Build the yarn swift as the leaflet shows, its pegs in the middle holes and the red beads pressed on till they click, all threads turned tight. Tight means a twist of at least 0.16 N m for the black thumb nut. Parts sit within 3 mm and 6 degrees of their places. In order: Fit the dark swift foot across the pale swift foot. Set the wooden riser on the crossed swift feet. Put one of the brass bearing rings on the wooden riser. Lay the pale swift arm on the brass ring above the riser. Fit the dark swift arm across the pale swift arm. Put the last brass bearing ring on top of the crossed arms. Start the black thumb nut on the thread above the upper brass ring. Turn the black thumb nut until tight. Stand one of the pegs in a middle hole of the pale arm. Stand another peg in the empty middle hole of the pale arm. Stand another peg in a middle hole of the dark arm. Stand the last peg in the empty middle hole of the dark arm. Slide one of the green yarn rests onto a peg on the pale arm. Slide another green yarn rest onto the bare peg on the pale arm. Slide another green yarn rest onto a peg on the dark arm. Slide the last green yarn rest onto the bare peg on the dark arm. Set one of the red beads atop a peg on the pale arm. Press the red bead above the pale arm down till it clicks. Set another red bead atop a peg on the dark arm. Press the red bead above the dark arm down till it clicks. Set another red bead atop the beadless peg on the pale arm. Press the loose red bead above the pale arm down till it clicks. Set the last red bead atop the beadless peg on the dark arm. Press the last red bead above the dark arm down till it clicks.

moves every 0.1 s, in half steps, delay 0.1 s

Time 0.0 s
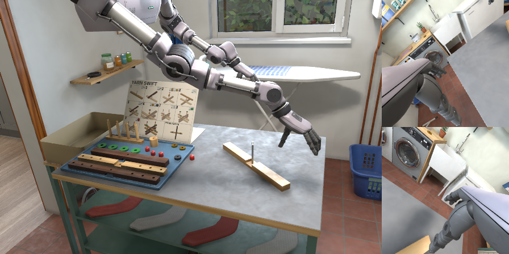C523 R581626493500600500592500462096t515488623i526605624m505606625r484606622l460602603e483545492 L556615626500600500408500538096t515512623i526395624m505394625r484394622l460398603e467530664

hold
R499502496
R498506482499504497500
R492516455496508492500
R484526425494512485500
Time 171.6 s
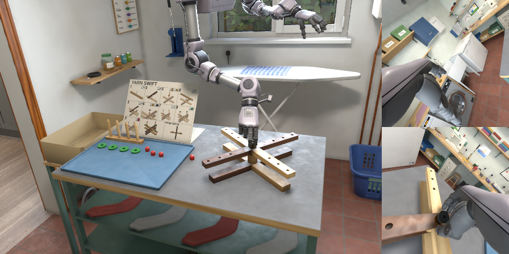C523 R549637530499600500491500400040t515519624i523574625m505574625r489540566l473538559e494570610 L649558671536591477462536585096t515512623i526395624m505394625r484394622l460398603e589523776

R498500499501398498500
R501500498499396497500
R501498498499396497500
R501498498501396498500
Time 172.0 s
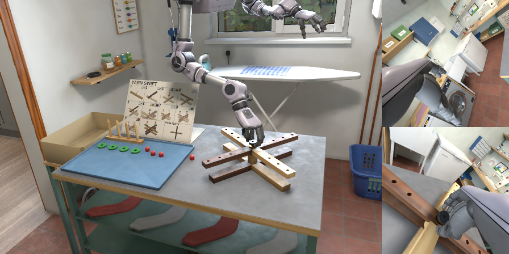C523 R548637530499600500561500420040t515519624i523574625m505574625r489540566l473538559e479568606 L649558671536591477462536585096t515512623i526395624m505394625r484394622l460398603e588523776

R499498497503396499500
R501498498503396499500
R501496498503398499500
R503498499503396499500
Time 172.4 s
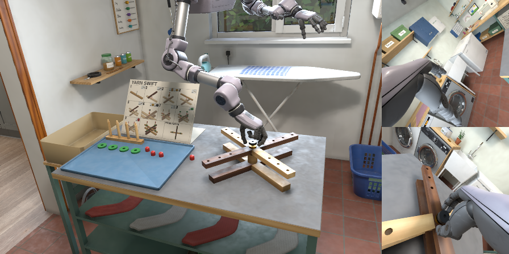C523 R548638530499600499598501482040t515519624i523574625m505574625r489540566l473538559e473564589 L649558671536591477462536585096t515512623i526395624m505394625r484394622l460398603e588523776

R501498496503396499500
R501498496503394499500
R501496498504396499500
R503496499504398501500
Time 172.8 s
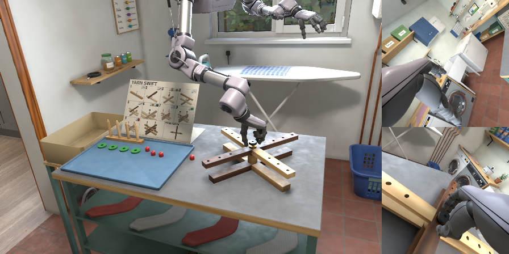C523 R548638530500600498585501553040t515519624i523574625m505574625r489540566l473538559e484560575 L649558671536591477462536585096t515512623i526395624m505394625r484394622l460398603e588523776

R503496499502400501500
R502498501502408501500
R502498501501426503500
R502498501501448503500
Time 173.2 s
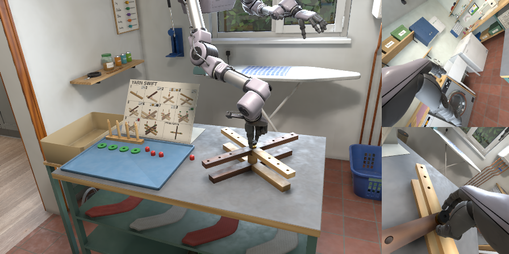C523 R548637529502600499531500595040t515519624i523574625m505574625r489540566l473538559e507555568 L649558671536591478462536585096t515512623i526395624m505394625r484394622l460398603e588523776

R502498501501474503500
hold
R500498500
hold
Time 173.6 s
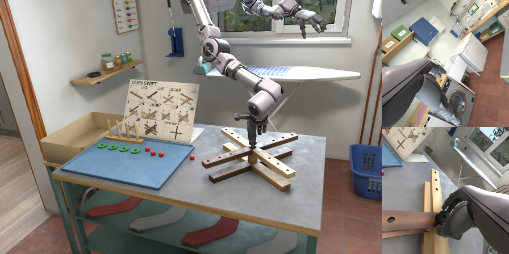C523 R548637529501600500508500600040t515519624i523574625m505574625r489540566l473538559e517551566 L649558671536591477462536585096t515512623i526395624m505394625r484394622l460398603e588523776

hold
Rt500503500i500498500m500497500
Rt500505500i500496500m500495500
Rm500495500
Rt500504500i500496500m500495500
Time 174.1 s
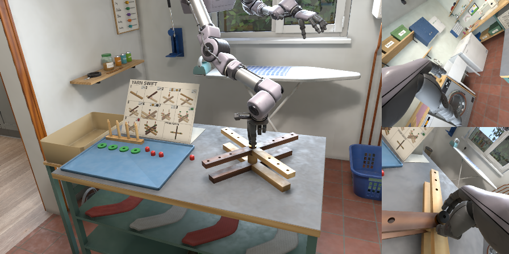C523 R548637530500600500508500600035t515522624i523572625m505572625r489540566l473538559e517551566 L649558671536591477462536585096t515512623i526395624m505394625r484394622l460398603e588523776

Rt500504500i500496500m500495500
Rt500504500m500495500
Rt500504500i500499500m500500499
Rt500502500m500498499
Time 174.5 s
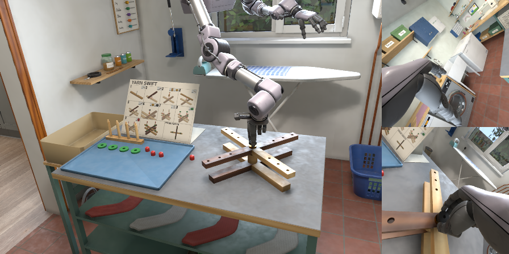C523 R548637530500600500508500600026t515526624i522568625m505567626r489540566l473538559e517551566 L649558671536591477462536585096t515512623i526395624m505394625r484394622l460398603e588523776

Rt501510497i500495499m500493497r500501498l500500499
Rt502518494i499491498m500489496r500500497l500500497
R500500500500508500500t502521493i499489497m500488496r500500497
R498500499500526500500t501516496i499492498m500491497r500500497l500500498
R498500499500550500500t501514496r500500497l500500498
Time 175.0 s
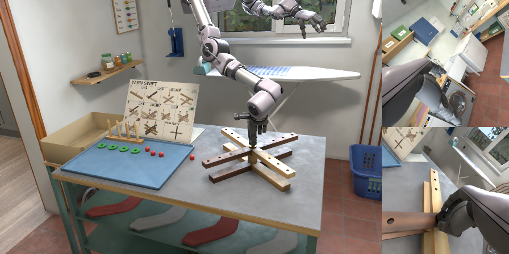C523 R548637530500600500512500599023t515528624i522567625m505565625r489540563l473538557e516552566 L649558671536591477462536585096t515512623i526395624m505394625r484394622l460398603e588523776

R498500499500574500500t502515496r500500497l500500498
R500500500500592500500t503518495i499491498m500490497r500501497l500500498
R499500502501600498500t503520494i499490498r500501497l500501498
R499500502499604497500t503521493i499490497m500489496l500501498
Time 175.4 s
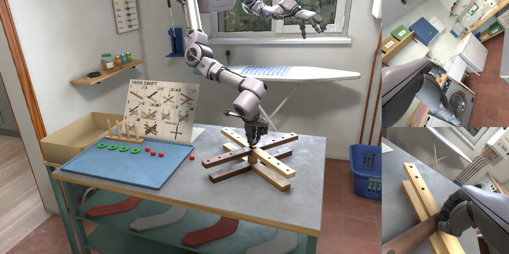C523 R548637530499600500562501579023t514528624i522567625m505565625r488541559l473538554e500557569 L649558671536591477462536585096t515512623i526395624m505394625r484394622l460398603e588523776

R499500502499604497500r500501498l500501498
R499502502501606498500l500501498
R500502500501604498500
R501500503499604497500
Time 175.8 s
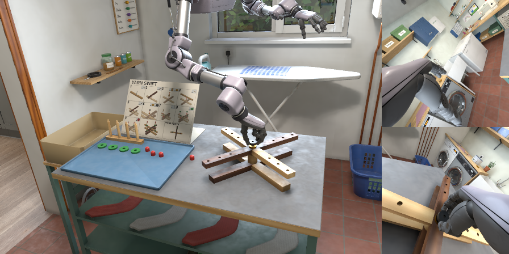C523 R548637530499600500597501526023t514528624i522567625m505565625r488542556l473539552e478561579 L649558671536591477462536585096t515512623i526395624m505394625r484394622l460398603e589523776

R501500503499604497500
R502500501498602499500
R502500501498604499500
R504500501498604499500
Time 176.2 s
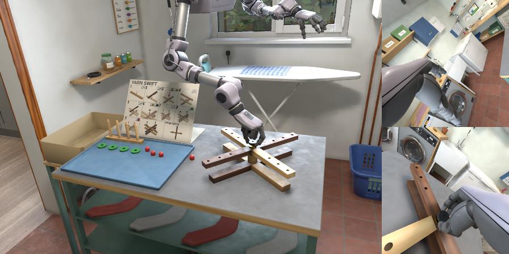C523 R548637530500600501589500455023t514529624i522567625m505565625r488542556l472539551e473565596 L649558671536591478462536585096t515512623i526395624m505394625r484394622l460398603e588523776

R504500499498604499500
R504500499499604502500
R503500499499602502500
R503500499497602501500t505521493r500501499l500501500
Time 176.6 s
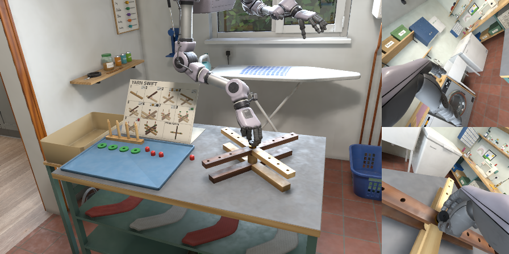C523 R548637530500600501527501404023t514528624i522567625m505565625r488542556l472539551e484569608 L649558671536591478462536585096t515512623i526395624m505394625r484394622l460398603e588523776

R503500499497602501500
R503500499497592501500
R503500497500572500500
R503500497500552500500
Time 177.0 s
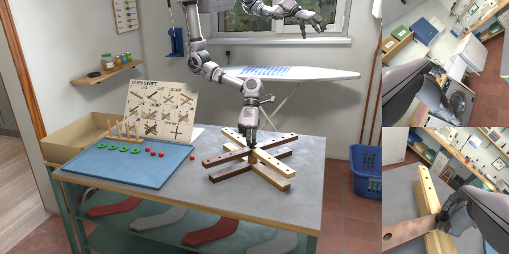C523 R548637530501600500461500408023t515528624i522567625m505565625r488543555l472540551e499570609 L649558671536591478462536585096t515512623i526395624m505394625r484394622l460398603e588523776

R503498497499526502500
hold
hold
R502506501500506500500
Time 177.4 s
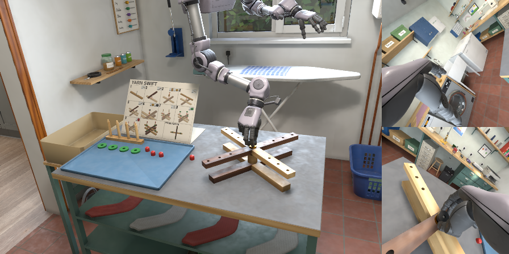C523 R548637530500600500446500416023t515528624i522567625m505565625r488543555l472540551e505569607 L649558671536591478462536585096t515512623i526395624m505394625r484394622l460398603e588523776

R501510503500516500500t505533486i499484495m500485493r500500501
R501510503500532500500t506542479i498479492m500480490
R501510503500540500500t507542478i498478492
R501508503502528501500t507543478i498477492m500479490
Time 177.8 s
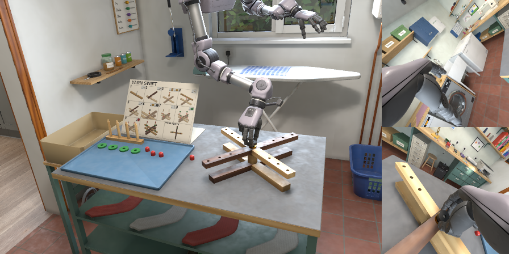C523 R549638530500600499437500422021t514529624i522566624m505564624r488543556l472540551e508568606 L649558671536591477462536585096t515512623i526395624m505394625r484394622l460398603e588523776

R499508502502512501500t508542478
Rm500478490
hold
R499508502502504501500
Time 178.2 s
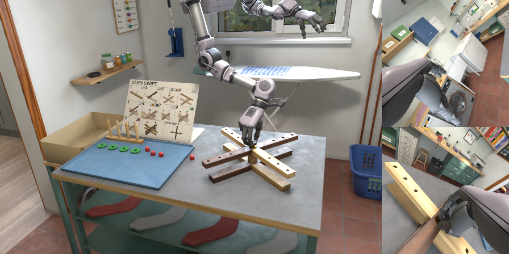C523 R549638530500600499428500431021t513529624i522566625m505564625r488543556l472540551e511568604 L649558671536591477462536585096t515512623i526395624m505394625r484394622l460398603e588523776

R499508502502518501500
R499510502500532500500
R499510502500540500500
R499508502503538499500t510543478r500500499
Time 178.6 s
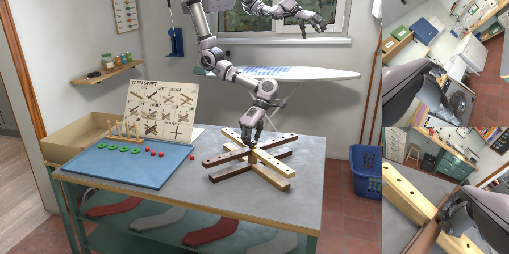C523 R549638530500600499418500443021t512529623i522566625m505565625r488543556l472540551e514567602 L649558671536591477462536585096t515512623i526395624m505394625r484394622l460398603e588523776

R499508502502526501500
R499508502502510501500
hold
hold
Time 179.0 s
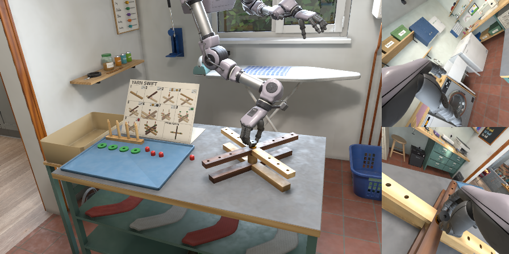C523 R549638530500600499411500455021t512529624i522566625m505565625r488543555l472540551e518565598 L649558671536591477462536585096t515512623i526395624m505394625r484394622l460398603e588523776

R499510504500518500500t512543477
R499510502500534500500
R499508502502542501500
R499508502503540499500
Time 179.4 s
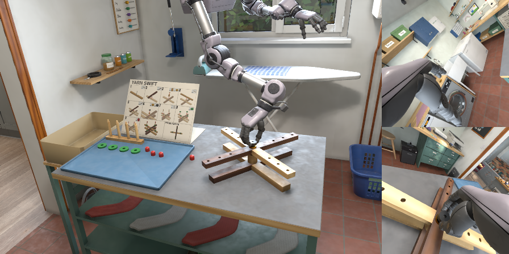C523 R549638530500600499406500465021t512529623i522566625m505565625r488543555l472540551e520564596 L649558671536591477462536585096t515512623i526395624m505394625r484394622l460398603e588523776

R499508502503526499500
R499508502502512501500t514543477
hold
R499508504500502500500
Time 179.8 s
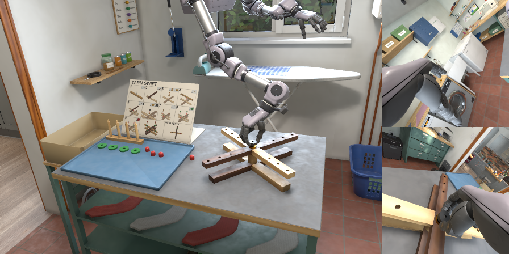C523 R549638530500600500402500483021t511529623i522565625m505565625r488543555l472540551e523562592 L649558671536591477462536585096t515512623i526395624m505394625r484394622l460398603e588523776

hold
hold
R499508502502518501500
R499508502502530501500
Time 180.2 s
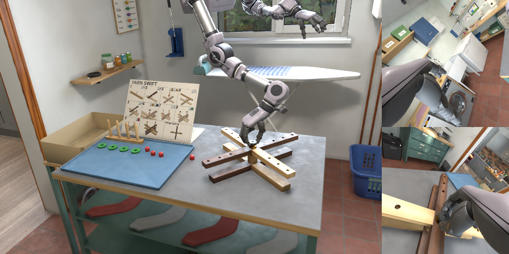C523 R549638530500600499401500484021t512529624i522566625m505564625r488543555l472540551e523562592 L649558671536591477462536585096t515512623i526395624m505394625r484394622l460398603e588523776

R498508499500524500500
Rt514543477i498477491
hold
hold
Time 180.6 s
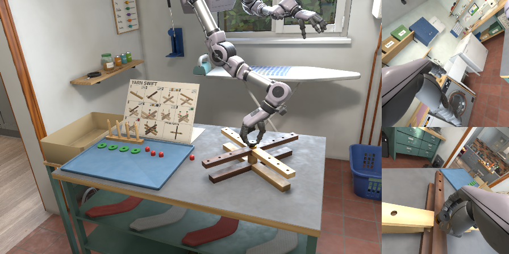C523 R549638530500600499400500496021t512529623i522566625m505565625r488543555l472540551e526560589 L649558671536591477462536585096t515512623i526395624m505394625r484394622l460398603e588523776

R499508502502510501500
R497508501502518501500t516543476
hold
R497508501500508500500
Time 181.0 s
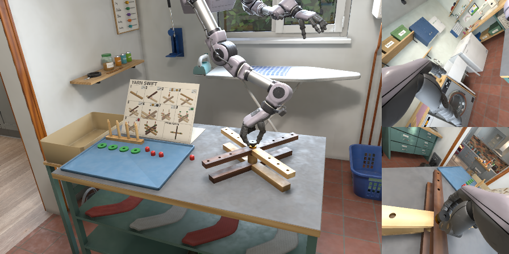C523 R549638530500600500400500502021t512529623i522566625m505565625r488543555l472540551e527559588 L649558671536591477462536585096t515512623i526395624m505394625r484394622l460398603e588523776

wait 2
Rt514534485i498482494m500483493
Rt505512497i499494498m500494498
Rt500499500i500501500m500500501
Rm500501500
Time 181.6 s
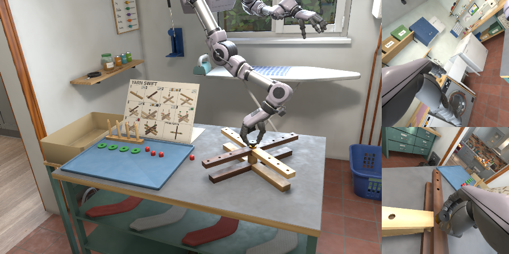C523 R549638530500600500400500503022t511529623i522566625m505565625r488543555l472540551e527559587 L649558671536591477462536585096t515512623i526395624m505394625r484394622l460398603e588523776

R500506500t501500500i500501500
Ri500501500m500501499
Rt501499500i500503500m500503500
Rt502493500i501507500m500507500r500499503l500499502
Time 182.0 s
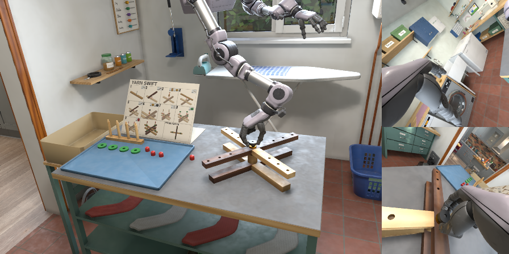C523 R549639530500600500400500504026t511526624i522568625m505566625r488543555l472540551e527558587 L649558671536591477462536585096t515512623i526395624m505394625r484394622l460398603e588523776

Rt504489500i501509500m500509500r500499505l500499504
Rt503492500m500506500r500499506l500499504
Rt502498500i500502500r500499506l500499505
Ri500499500r500499505
